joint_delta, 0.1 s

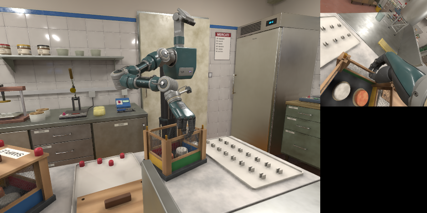R joints 22 67 -31 99 52 -53 27, 539 -369 159, -1 1 -100, 100 -2 -1, 1, tips 15 38 125, 24 53 125, 6 54 125, -10 42 57, -22 42 51. Torso joints 891. Base. Camera 1026 -809 406, -82 53 -19, 55 84 -2

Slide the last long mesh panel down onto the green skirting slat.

R499498499498498501500501t500499500i500501500m500501500r500500501l500500500
